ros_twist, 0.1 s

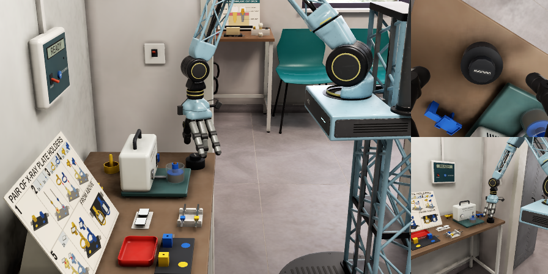R 569 -75 80, 1 2 -100, -36 93 1, 127, tips 0 -77 176, 30 125 157, 0 73 178, -30 125 157. Base. Camera 619 1759 787, -4 -94 -35, -100 5 -1

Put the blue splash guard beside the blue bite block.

twist: {linear: {x: -0.005, y: 0.000, z: 0.102}, angular: {x: -0.01, y: -0.15, z: -1.20}}
gripper: {position: 0.112}
thumb: {thumb_x: 0.000, thumb_y: 0.018, thumb_z: 0.001}
index: {index_x: 0.000, index_y: 0.000, index_z: 0.000}
middle: {middle_x: 0.000, middle_y: -0.033, middle_z: 0.000}
ring: {ring_x: 0.000, ring_y: 0.000, ring_z: 0.000}
cmd_vel: {linear: {x: 0.000, y: 0.000}, angular: {z: 0.00}}
